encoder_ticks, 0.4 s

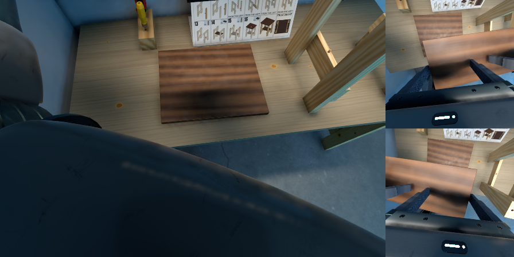R joints 128 23 -106 87 -46 87 31, 570 -54 539, -10 17 -98, 47 -86 -20, 128. L joints 109 37 -67 117 116 -102 -63, 469 126 539, 10 -18 -98, 48 -85 20, 128. Torso joints 725. Base. Head 22 68. Camera 109 22 705, 34 14 -93, 38 -92 0
3499,2307,847,3035,1524,3036,2399,128,3290,2472,1290,3379,3364,888,1331,128,725,0,0,2048,2302,2821

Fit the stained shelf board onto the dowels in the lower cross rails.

3493,2310,859,3038,1544,3024,2401,128,3286,2477,1299,3386,3350,914,1334,128,726,0,0,2048,2302,2820
